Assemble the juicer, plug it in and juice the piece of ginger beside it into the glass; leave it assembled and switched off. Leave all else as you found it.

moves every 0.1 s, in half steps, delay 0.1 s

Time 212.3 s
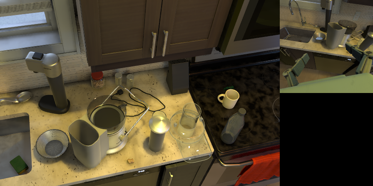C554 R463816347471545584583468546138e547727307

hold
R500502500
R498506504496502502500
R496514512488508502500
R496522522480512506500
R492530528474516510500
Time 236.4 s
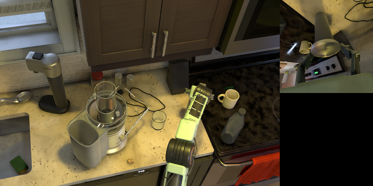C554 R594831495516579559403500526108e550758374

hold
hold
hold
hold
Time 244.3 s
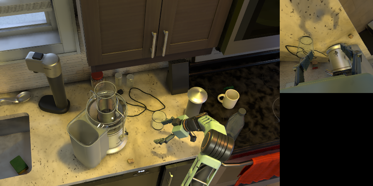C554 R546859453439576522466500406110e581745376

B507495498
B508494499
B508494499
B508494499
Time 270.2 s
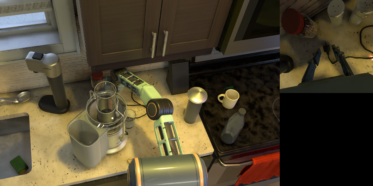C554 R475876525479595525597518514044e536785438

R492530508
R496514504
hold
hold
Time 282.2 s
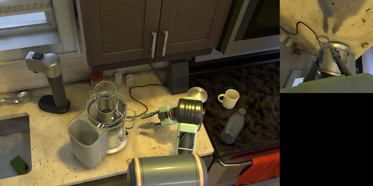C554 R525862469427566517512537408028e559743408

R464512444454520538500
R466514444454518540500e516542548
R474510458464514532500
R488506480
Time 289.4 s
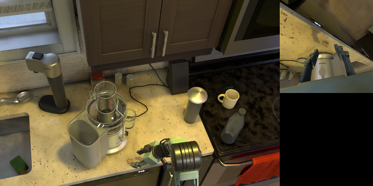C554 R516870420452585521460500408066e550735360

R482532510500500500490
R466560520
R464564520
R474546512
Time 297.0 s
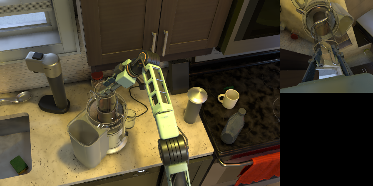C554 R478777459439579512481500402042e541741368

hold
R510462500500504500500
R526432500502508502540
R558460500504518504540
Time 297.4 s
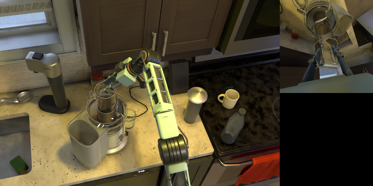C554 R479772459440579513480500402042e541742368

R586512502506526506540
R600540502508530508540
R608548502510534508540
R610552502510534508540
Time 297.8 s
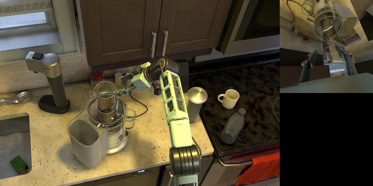C554 R498774460439574529461504408083e549734356

R610552502510534506538
R608552504508534506500
R608552504508534506500
R608552504508534506500
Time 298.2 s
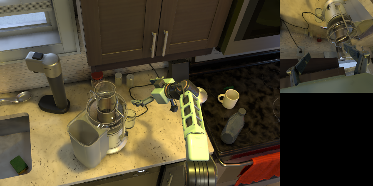C554 R522785461445567549438507421128e558728340

R610552506508534506500
R608552510508534508500
R606554516508534508500
R604554524508534506500
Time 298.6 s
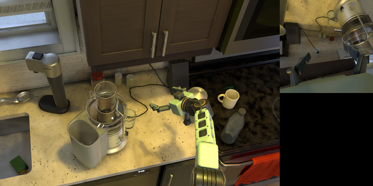C554 R545797462455560566420507440128e562727334

R604554528508536506500
R600556534508536508500
R600556538510534508500
R598556542510534506500
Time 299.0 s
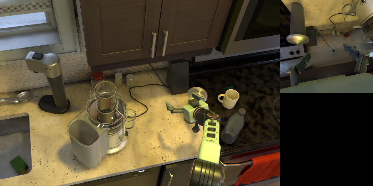C554 R568809469471553580407505463128e562728340

R598554544510534506500
R596554544510534508500
R596554544510534508500
R566534530506524504500
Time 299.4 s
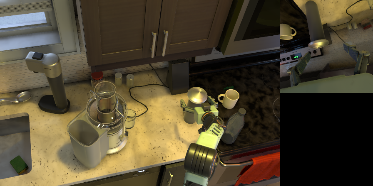C554 R589821478489546588401501487128e561733356

R526512512
R500496502502502500500
R496498500
hold
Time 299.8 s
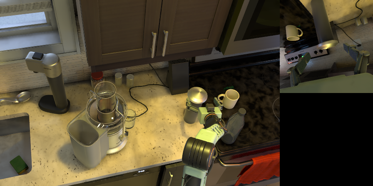C554 R595824481495544590400500494128e561736363

hold
hold
R498498500
hold
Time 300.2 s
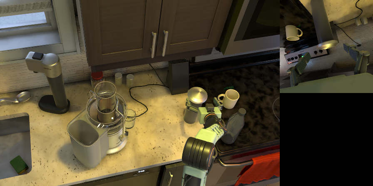C554 R595824481495544590400500494128e561736363

hold
hold
hold
hold
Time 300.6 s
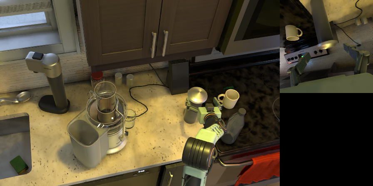C554 R595824481495544590400500494128e561736363

hold
hold
hold
hold
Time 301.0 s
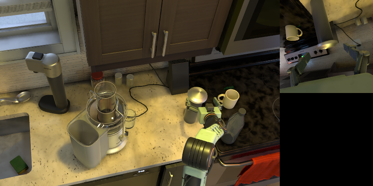C554 R595824481495544590400500494128e561736363

hold
hold
hold
hold
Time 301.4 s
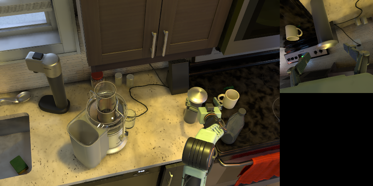C554 R595824481495544590400500494128e561736363

hold
hold
hold
hold
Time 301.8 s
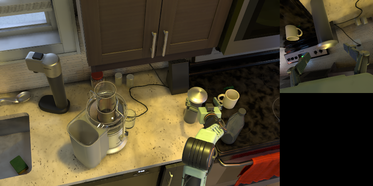C554 R595824481495544590400500494128e561736363

hold
hold
hold
hold
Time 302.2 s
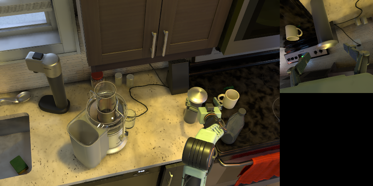C554 R595824481495544590400500494128e561736363

hold
hold
hold
hold
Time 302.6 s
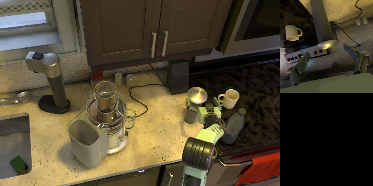C554 R595824481495544590400500494128e561736363

hold
hold
hold
hold
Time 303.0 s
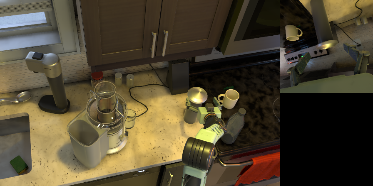C554 R595824481495544590400500494128e561736363

hold
hold
hold
hold
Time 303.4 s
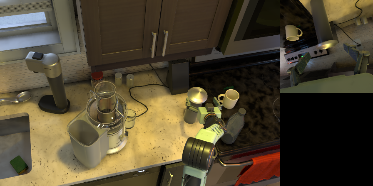C554 R595824481495544590400500494128e561736363

hold
hold
hold
hold
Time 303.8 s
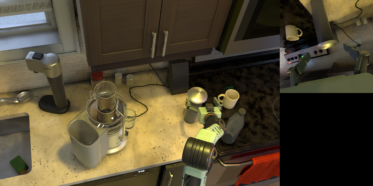C554 R595824481495544590400500494128e561736363

hold
hold
hold
hold
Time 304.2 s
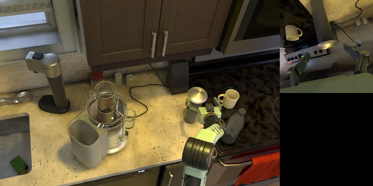C554 R595824481495544590400500494128e561736363

hold
hold
hold
hold
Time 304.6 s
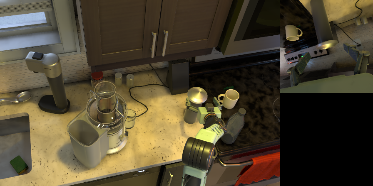C554 R595824481495544590400500494128e561736363

hold
hold
hold
hold
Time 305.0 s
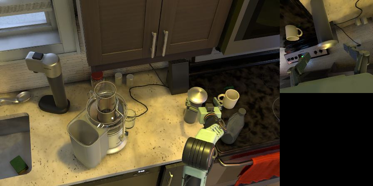C554 R595824481495544590400500494128e561736363

hold
hold
hold
hold
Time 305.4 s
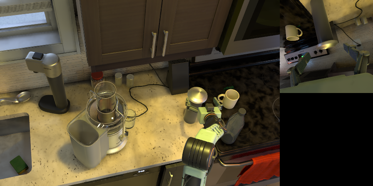C554 R595824481495544590400500494128e561736363

hold
hold
hold
R498516536500494500493
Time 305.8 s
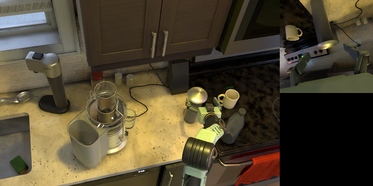C554 R595824481495544590400500494128e561736363

R494532570502490500500e498542576
R494540576500490500500e498548578
R494528556500494500500
R498510528
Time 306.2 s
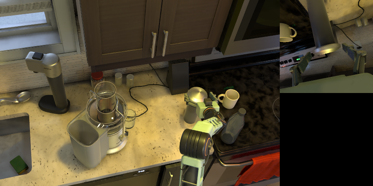C554 R593830493489544589401500488121e561743374

hold
hold
R500500498502500500476
hold
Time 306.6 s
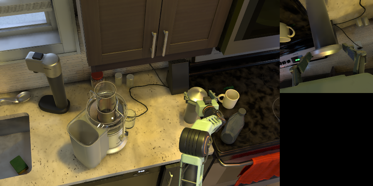C554 R593831496489544589401500488121e561745378

hold
hold
R500500500
hold
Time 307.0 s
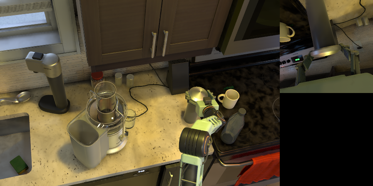C554 R593831495489543589401500488102e561745378

R500500500498500500493
hold
hold
R500500500500500500504
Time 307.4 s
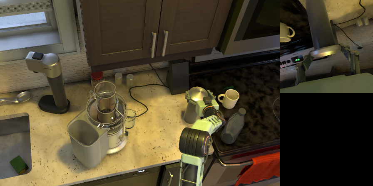C554 R593831496489544589401500488102e561745378

hold
hold
hold
hold
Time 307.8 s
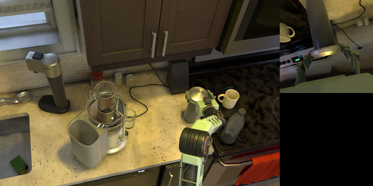C554 R593831496489544589401500488102e561745378

hold
hold
hold
R502500500
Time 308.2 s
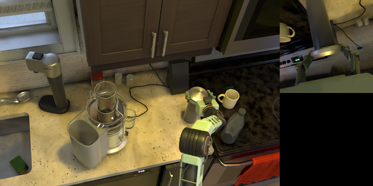C554 R593831496489544589401500488102e561745378

hold
hold
hold
hold
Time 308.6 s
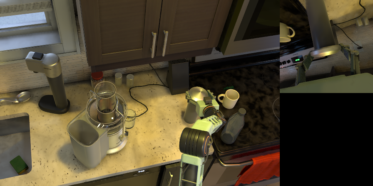C554 R594831496489544589401500488102e561745378

hold
R490464496500498500500
R476430490500494500500
R440426474500486500500
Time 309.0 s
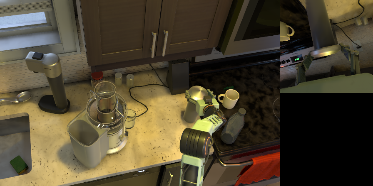C554 R592826495488544589401500487102e561744376

R408446460502476500500
R390462454502472500500
R384466452500472500500
R384464452500472502500
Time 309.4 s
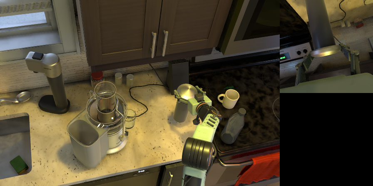C554 R572815486474544586404500470102e560736362

R384462452500470502500
R390454454500470500500
R392442456500470500500
R398428460500470502500
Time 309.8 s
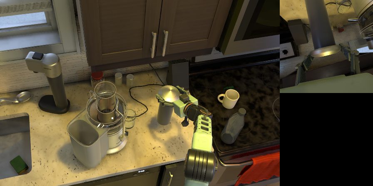C554 R551807478458544580411500454102e560731350

R406416464500472502500
R418408470502474500500
R426398474502474500500
R434388478502476502500
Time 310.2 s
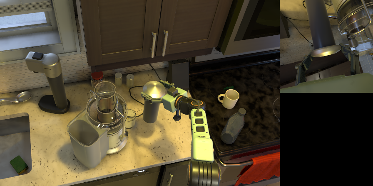C554 R529788469442544568424500435102e560728340

R446386484500480502500
R454380488502480502500
R460378490502480502500
R462378492502482502500
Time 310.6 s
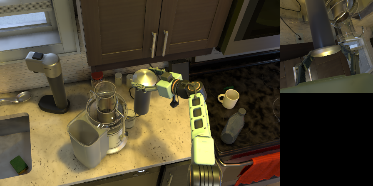C554 R519766466433544559434500425102e560728337

R464380494502484502500
R462376492502482502500
R462376492502482502500
R452382494502484502500
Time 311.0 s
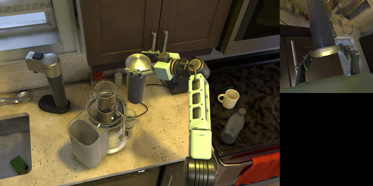C554 R511739464425545549444499417102e558729344

R438398492504486502500
R416428490504488502500
R400460488
R390488488502496504500
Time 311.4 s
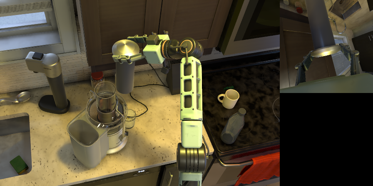C554 R495718461421545541454500411102e554734358

R398502488
R438504494
R480500498
hold
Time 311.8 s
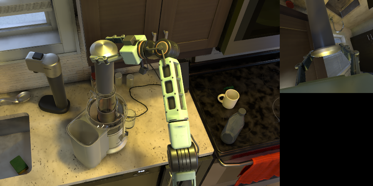C554 R477718460420544540455500411102e548735359

hold
hold
hold
hold
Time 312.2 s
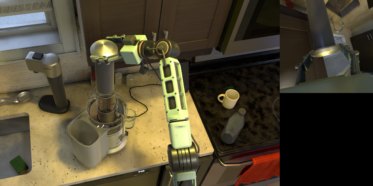C554 R477718460419543540455500411102e548735359

hold
hold
hold
hold
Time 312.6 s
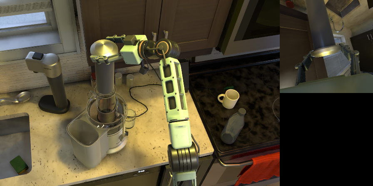C554 R477718460419543540455500411102e548735359

hold
hold
hold
hold
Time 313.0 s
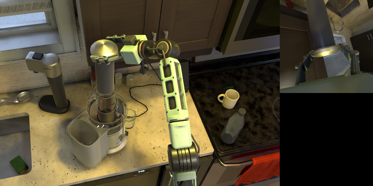C554 R477718460419543540455500411102e548735359

hold
hold
hold
hold
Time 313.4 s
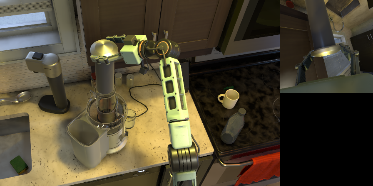C554 R477718460419543540455500411102e548735359

hold
hold
hold
hold
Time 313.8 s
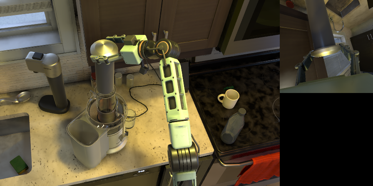C554 R477718460419543540455500411102e548735359

hold
hold
hold
hold
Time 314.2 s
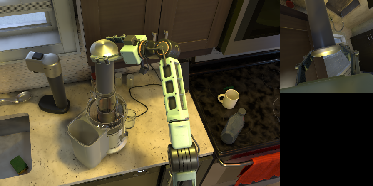C554 R477718460419543540455500411102e548735359

hold
hold
hold
hold
